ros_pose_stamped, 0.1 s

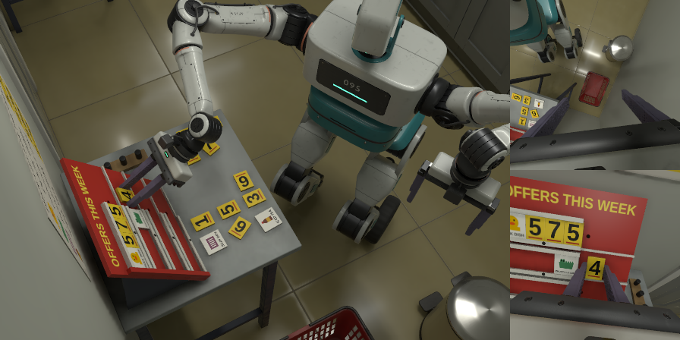R 680 -305 172, 72 -40 -57, -48 -88 0, 39. L 376 338 311, 0 0 -100, 0 100 0, 128. Camera 1073 293 1464, -42 -26 -87, -56 83 2
right_pose: {position: {x: 0.6799, y: -0.3053, z: 0.1717}, orientation: {x: 0.859, y: -0.221, z: 0.447, w: 0.115}}
right_gripper: {position: 0.0387}
left_pose: {position: {x: 0.3760, y: 0.3385, z: 0.3112}, orientation: {x: 0.000, y: 1.000, z: 0.000, w: 0.000}}
left_gripper: {position: 0.1280}

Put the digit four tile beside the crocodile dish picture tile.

right_pose: {position: {x: 0.6799, y: -0.3053, z: 0.1716}, orientation: {x: 0.859, y: -0.221, z: 0.448, w: 0.114}}
right_gripper: {position: 0.0537}
